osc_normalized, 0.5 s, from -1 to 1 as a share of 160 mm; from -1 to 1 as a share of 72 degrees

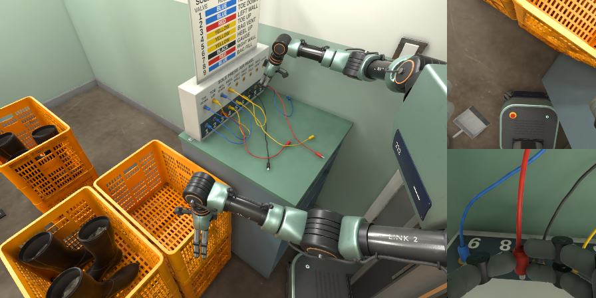R 482 -682 125, 23 -16 -96, 40 92 -6, 7, tips 0 -13 130, 12 10 130, -12 12 131. L 615 83 47, 0 0 -100, 0 -100 0, 126, tips 0 75 145, 12 -74 147, -12 -74 147. Base. Camera 480 444 823, 13 -68 -72, -98 -17 -2

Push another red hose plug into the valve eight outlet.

[0.006, -0.171, -0.286, -0.027, 0.005, -0.047, 1.00, 0.000, -0.009, 0.009, 0.000, 0.009, 0.006, 0.000, 0.009, 0.006, 0.000, 0.000, 0.000, 0.000, 0.000, 0.000, -1.00, 0.000, 0.000, 0.000, 0.000, 0.000, 0.000, 0.000, 0.000, 0.000, 0.000, 0.000, 0.000]
